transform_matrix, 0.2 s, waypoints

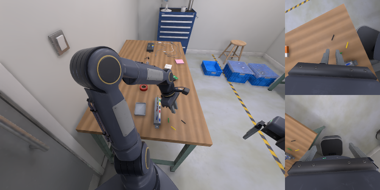R 443 -49 991, 0 0 -100, 0 -100 0, 110. L 383 295 888, 27 -30 -92, -92 -37 -15, 20. Camera 17 68 1398, 39 58 -71, 83 -56 0
right matrix: 1.000 0.000 -0.002 0.443 0.000 -1.000 -0.002 -0.049 -0.002 0.002 -1.000 0.991; gripper: 0.110
left matrix: 0.298 -0.916 0.268 0.383 -0.878 -0.373 -0.300 0.295 0.375 -0.146 -0.916 0.888; gripper: 0.020

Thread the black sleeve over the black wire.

right matrix: 1.000 0.000 -0.001 0.443 0.000 -1.000 -0.001 -0.049 -0.001 0.001 -1.000 0.991
left matrix: 0.237 -0.961 0.144 0.403 -0.962 -0.252 -0.101 0.267 0.133 -0.114 -0.984 0.878
